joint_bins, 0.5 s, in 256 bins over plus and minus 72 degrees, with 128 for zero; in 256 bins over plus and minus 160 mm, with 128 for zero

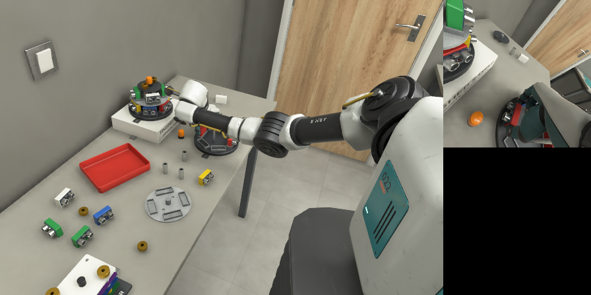R joints 34 35 46 -7 -82 88, 421 -661 43, 0 1 -100, -29 -96 -1, 29, tips 14 16 125, 15 74 125, 6 45 63, -10 43 56, -22 42 51. Torso joints 378. Base. Camera 275 304 737, 5 -78 -63, -99 -13 7

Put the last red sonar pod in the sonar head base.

128 128 128 128 128 128 86 127 116 130 127 141 130 128 128 128 128 128 128 128 128 128 128 128 128 128
